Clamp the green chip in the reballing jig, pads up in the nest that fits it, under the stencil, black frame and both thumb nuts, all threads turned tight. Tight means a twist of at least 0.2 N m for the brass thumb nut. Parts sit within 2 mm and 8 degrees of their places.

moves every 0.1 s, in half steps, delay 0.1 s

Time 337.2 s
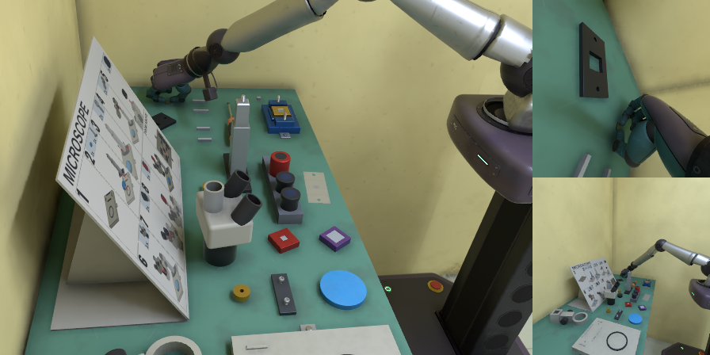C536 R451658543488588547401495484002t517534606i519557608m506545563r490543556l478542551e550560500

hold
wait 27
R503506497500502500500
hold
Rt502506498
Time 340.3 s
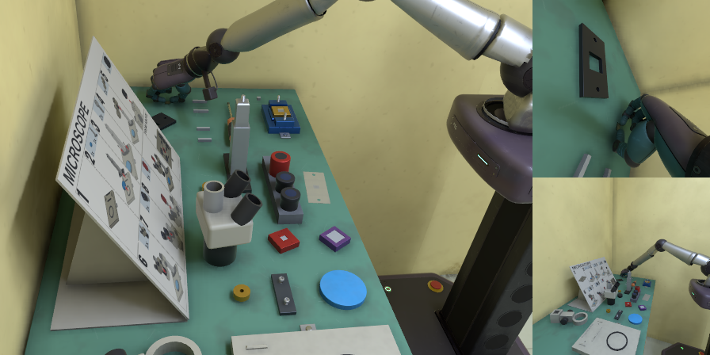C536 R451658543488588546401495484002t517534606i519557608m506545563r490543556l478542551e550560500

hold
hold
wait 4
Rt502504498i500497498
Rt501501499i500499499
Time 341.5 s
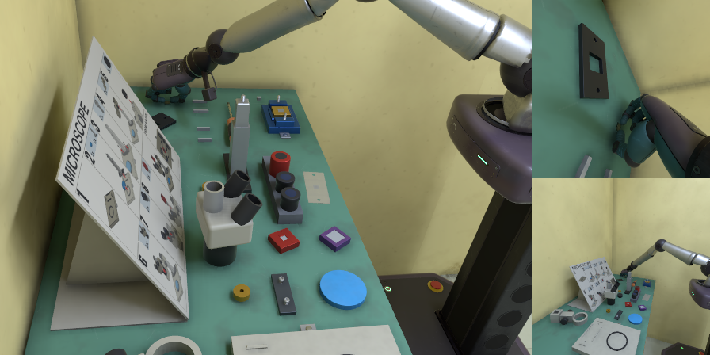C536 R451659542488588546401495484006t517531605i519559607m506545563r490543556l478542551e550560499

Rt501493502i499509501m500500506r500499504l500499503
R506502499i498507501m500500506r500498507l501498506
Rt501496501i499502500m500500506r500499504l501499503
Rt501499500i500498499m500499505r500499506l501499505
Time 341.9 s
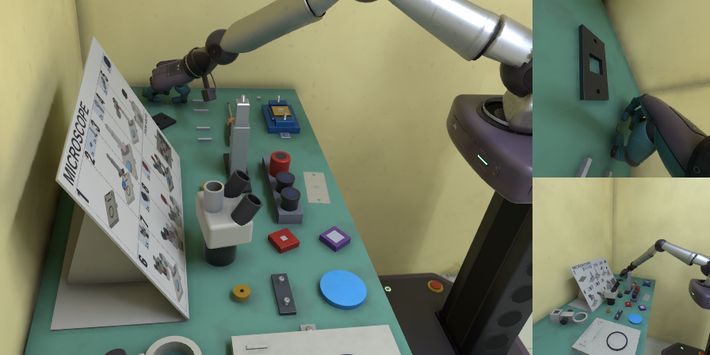C536 R451658542488588546401495484014t517527606i517568608m506544570r490541562l479539556e550560499

Rt501503500i501495499m500500502r500500502l500500502
R504498501t501505499i501494498m500500497r500500498l500501498
R503494500m500500497r500500497l501500497
Rt501504499i500497499m500500497r500500497l501501498
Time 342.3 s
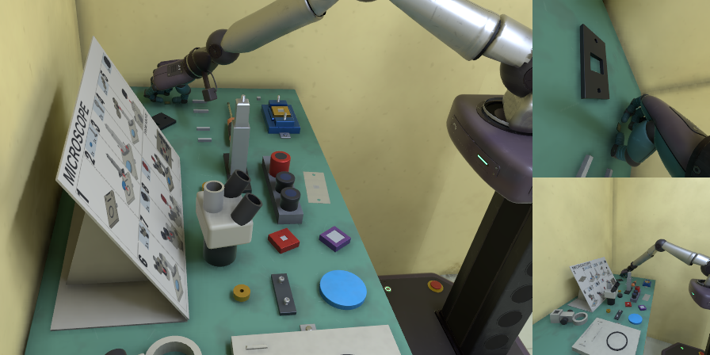C536 R451659542489588546401495485007t517531605i518562606m506544570r490541562l479540556e550560499

Rt500498502i499503502m500499503r500499503l500500502
R503496500t500497502l500500503
Rl500500502
Rm500501502r500500502l500500502
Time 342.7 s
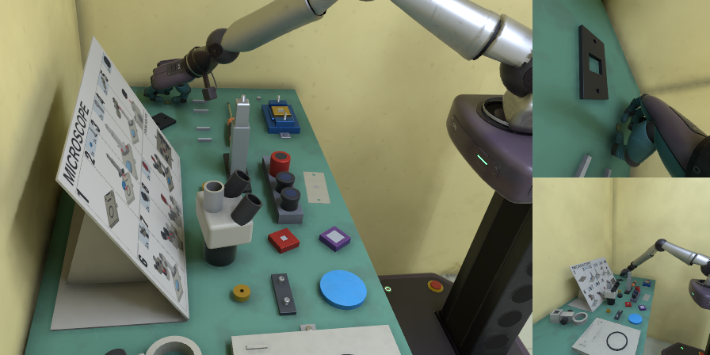C536 R451658542488588546401495485010t517529607i517565608m506543574r490540566l478540559e550559499

hold
R503492500496500499500l500499501
R502480501491500498500
R503476503474500497500
R503482505455500495500
R504488508441500493500
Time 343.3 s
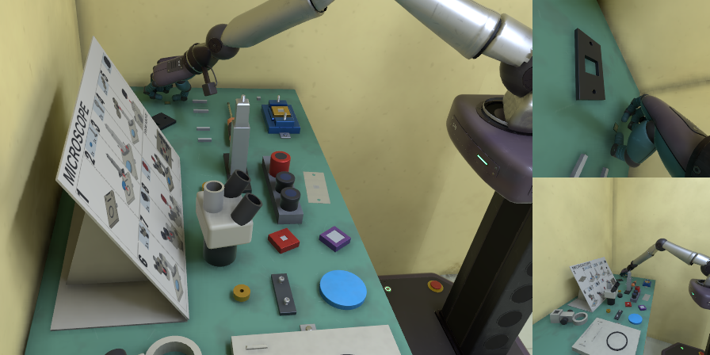C536 R452656542490591540401496485011t517529607i517565608m506543574r490540566l478539559e552558506

R502492510438500494500
R502494510445500494500
R502496507457500496500
R502498504470500499500
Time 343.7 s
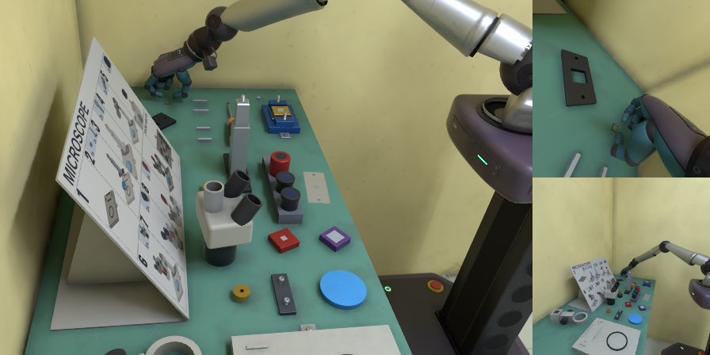C536 R452656542494600507401495487011t517529607i517565608m506543574r490540566l478539559e556566519

hold
R503498500
hold
hold
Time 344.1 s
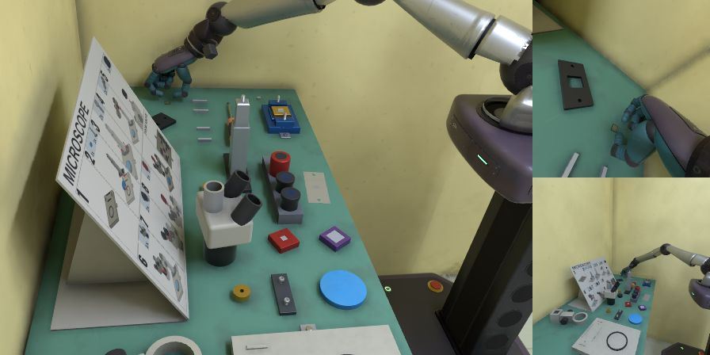C536 R452656542494600500401494487011t517529607i517565608m506543574r490540566l478539559e557568521

R501506496498498499500
R501514493
R501520493
R501518496
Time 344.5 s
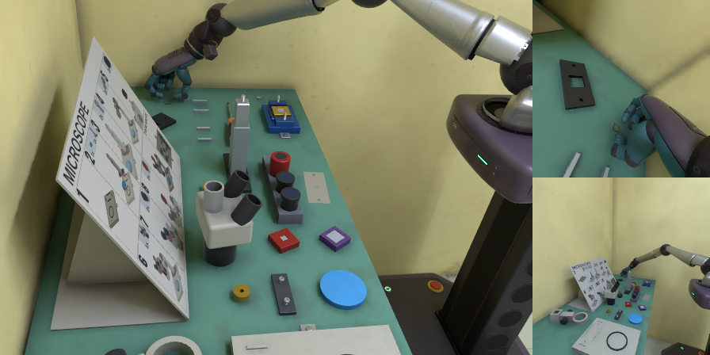C536 R452657542495600499401495486011t517529607i517565608m506543574r490540566l478539559e556570521

R501514498
R501510498
hold
hold
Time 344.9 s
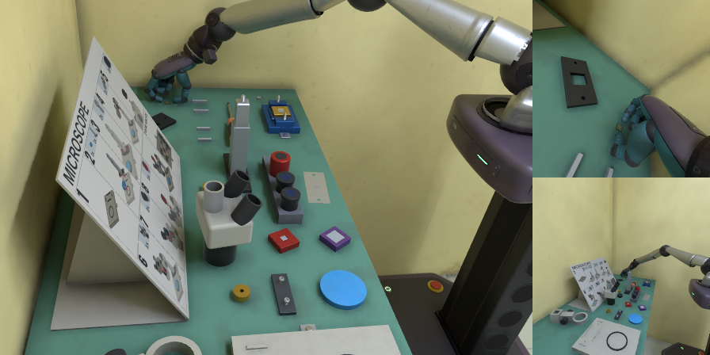C536 R452659542495600499401495486011t518529606i517565608m506543574r490540566l478539559e556571521

Rt500505500i501495500
hold
R501504498i501495500
Ri500495500
Ri500495500
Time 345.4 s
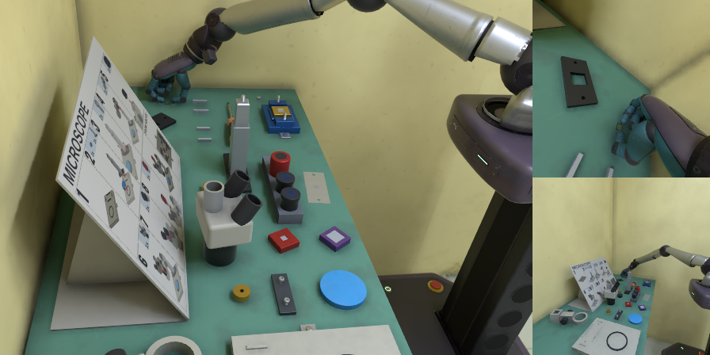C536 R452659542495600499401495486003t517533606i518560608m506543574r490540566l478539559e556572521

Rt500502500i500495500
Rt500499500i500499499
Rt501502499i501497498m500500498r500501498l501500499
Rt501504498i501495497m500500497r500500497l501500497
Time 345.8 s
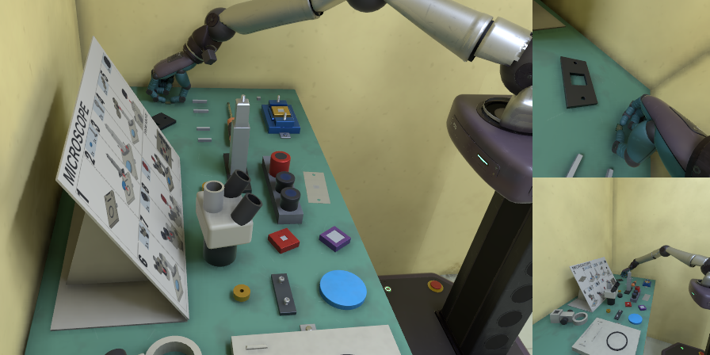C536 R451659542495600499401495486003t517533606i518558608m506543574r490540566l478539559e556572521

Rm500500497r500500497
Rt500505498i501494497m500500497r500500497l501500497
Rm500500497r500500497
Rm500500497r500500497l501501498
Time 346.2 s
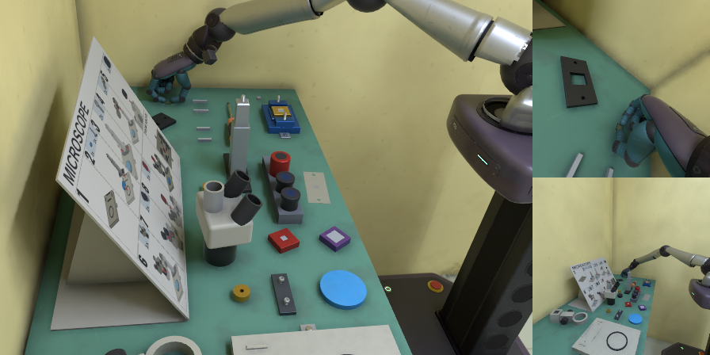C536 R452659542495600499401495486002t518533606i518558608m507544570r490540562l479539556e556572521

Rm500500497r500500497l500500498
hold
Rm500500497r500501497l500500498
hold
Rm500500497l500501498
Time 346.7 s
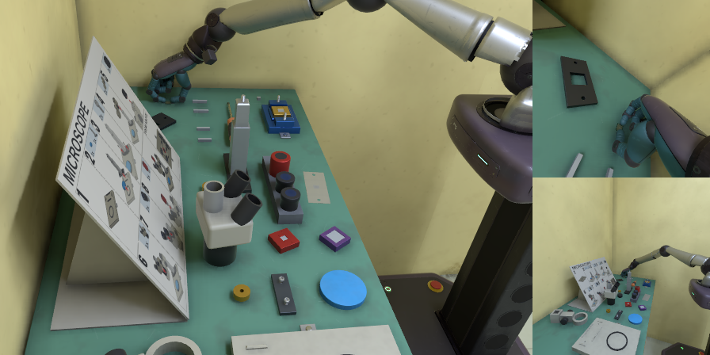C536 R452659542495600499401495486002t518534606i519558608m507544566r490540558l479539553e556572521

hold
Rm500501498r499501499l500501499
hold
R503496497
R503488497r500502499l500501499
R503480497
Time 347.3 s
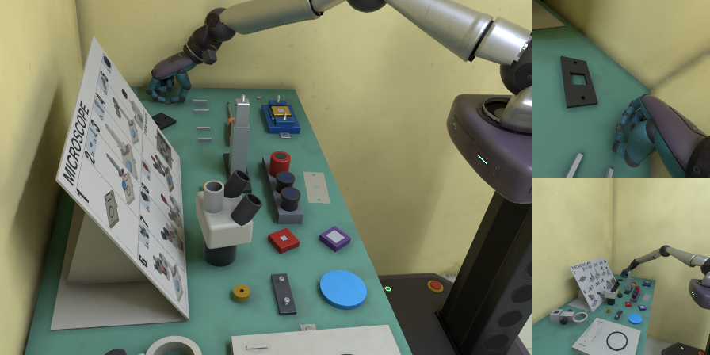C536 R452659542495600499401495486003t517533606i519558608m507545563r490542556l478541551e556571521

R503476500
R503480500
R503488500
hold
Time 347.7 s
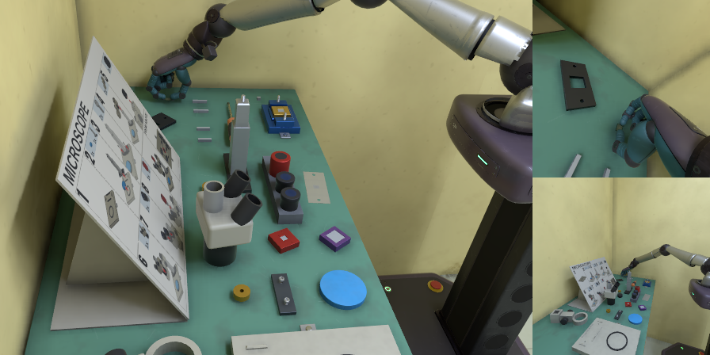C536 R452656542495600499401495486003t517533606i519558608m507545563r490543556l478542550e557569521

hold
hold
hold
R506488499
R513476497
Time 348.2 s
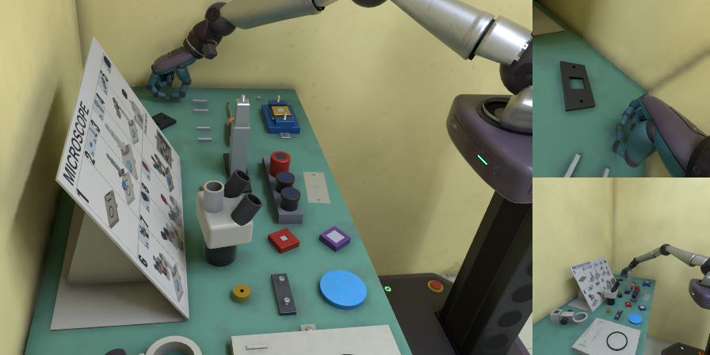C536 R452656542495600499401495486003t517533606i519558608m507545563r490543556l478542550e557569521

R527462496e514450499
R545454492
R571454488500502500500
R592456485
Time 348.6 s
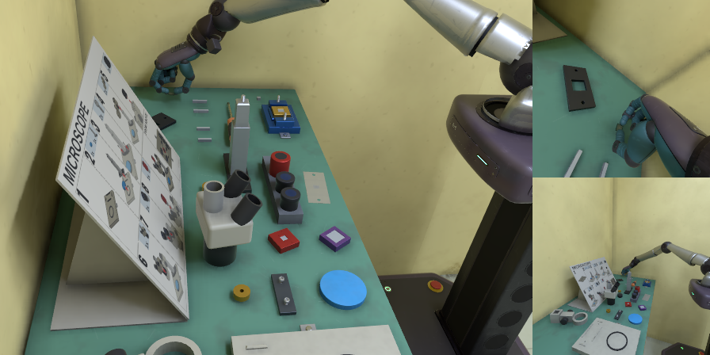C536 R456651541495600499401495486003t517533606i519558608m507545563r490543556l478542550e561559522

R609462480
R617468479500502497500
R620476479
R622480480
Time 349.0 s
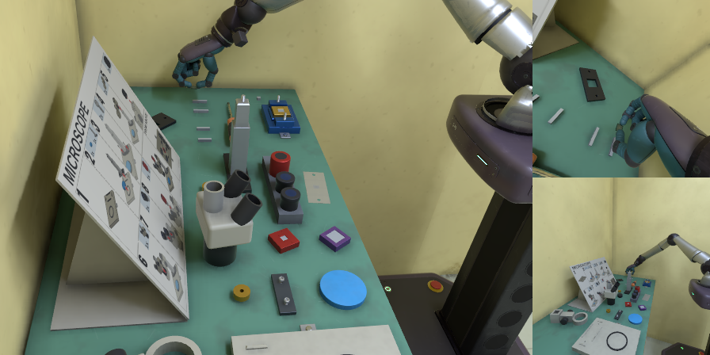C536 R472645539495600499401495488003t517533606i519558608m507545563r490543556l478542550e573542525

R622486480
R623490478500502497500
R623496478
R623500478
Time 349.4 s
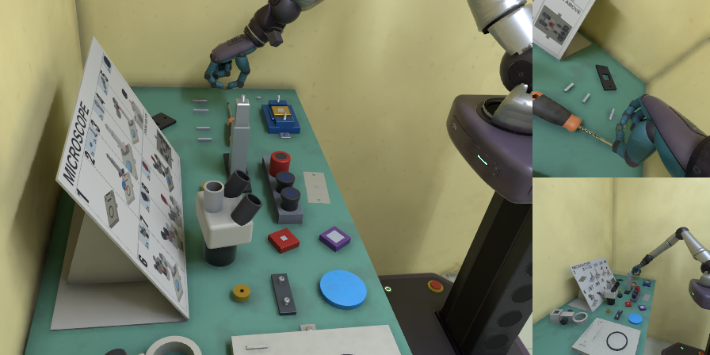C536 R491643536496600500401496489003t517533606i519558608m507545563r490543556l478542550e586533529

R623506478
R619510480
R606516480500502497500
R588520484
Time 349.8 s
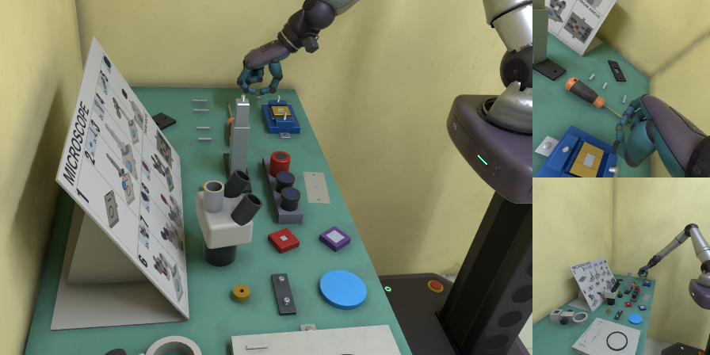C536 R510644533496600500401496489003t517533606i519558608m507545563r490543556l478542550e600529534

R564526488
R543526491
R524520496500500500500
hold
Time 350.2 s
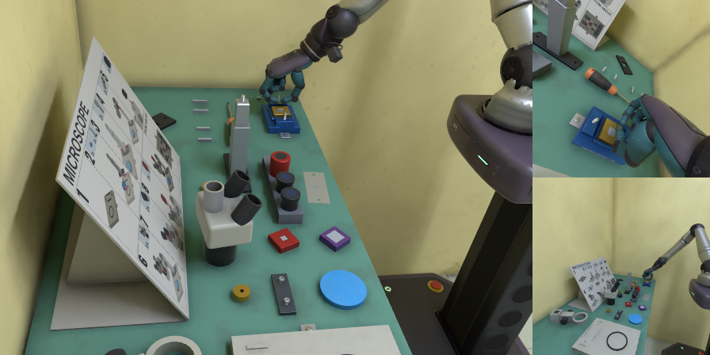C536 R520648531497600500401497490003t517533606i519558608m507545563r490543556l478542550e606530538

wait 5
R503500500
hold
hold
R501500498
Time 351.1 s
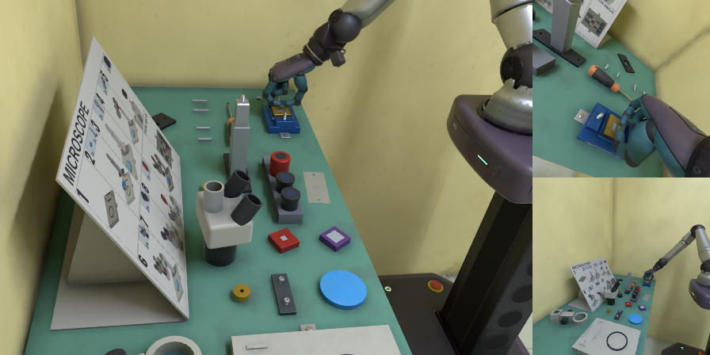C536 R521649531497600500401497490003t517533606i519558608m507545563r490543556l478542550e606531539

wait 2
R500504497
R498506496500502500500t501505497i501495498
R498510496
R500508497
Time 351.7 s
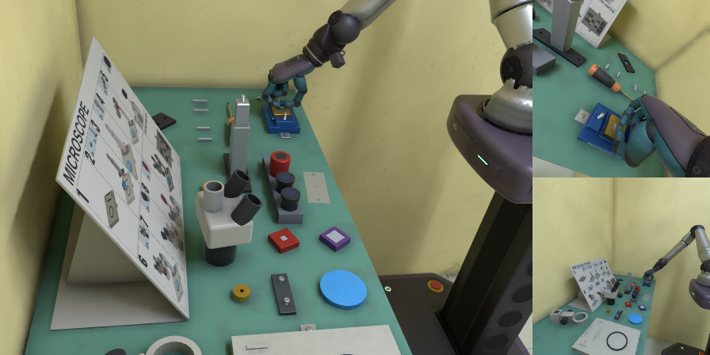C536 R521650531497600500400497491003t518534606i519558608m507545563r490543556l478542550e606531539

R501508498
Rt500504498i500496498
R501502498t500501499i500498499
R501502498t500499500i500501500
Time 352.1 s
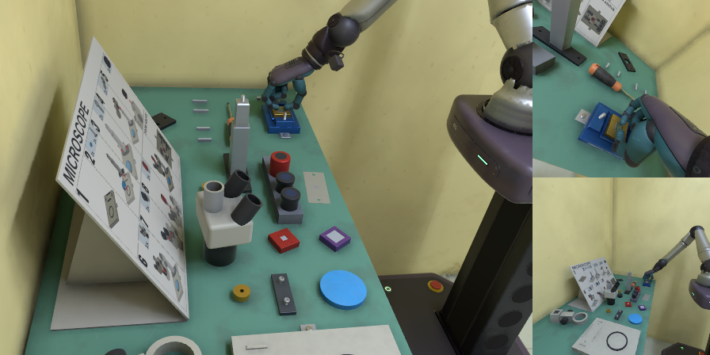C536 R521651531497600500400497491003t518534606i518558608m507545563r490543556l478542550e605532540

Rt500496501i500503500
Rt500494501i500506500
Rt500495500i499508500m500499505r500498504l501498502
Rt500495501i499507500m500498507r500499503l501498505
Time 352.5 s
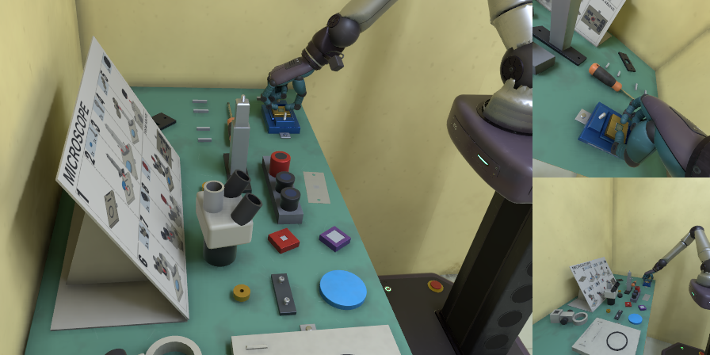C536 R521651531497600500400497491009t518529606i518563608m507544564r490543557l478541551e605532540

Rt499497500m500498507r500498507l500499504
Rt499497501i499503500m500500506r500500504l500499505
Rt499500500i500499500m500501505r500499506l500499505
Rt500504499i500496499m500501501r500499502l501500503
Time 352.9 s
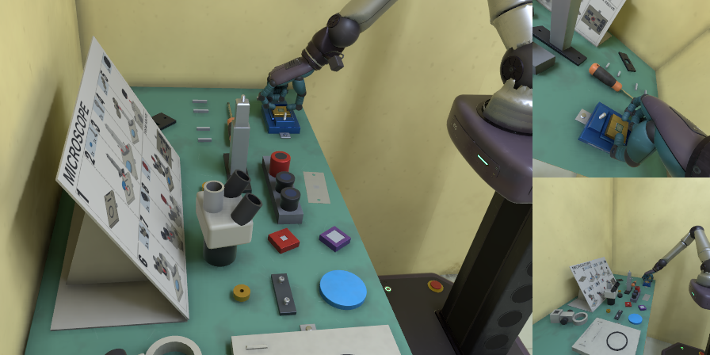C536 R521651531497600500400497491013t517527606i517567607m507543573r490541563l478539557e605532540

Rt501506498i501494498m500500497r500500498l501501498
Rt501505499r500500497
Ri500497499m500500497r500500497
Rt499497502i499503502m500500504r500499503l500500502
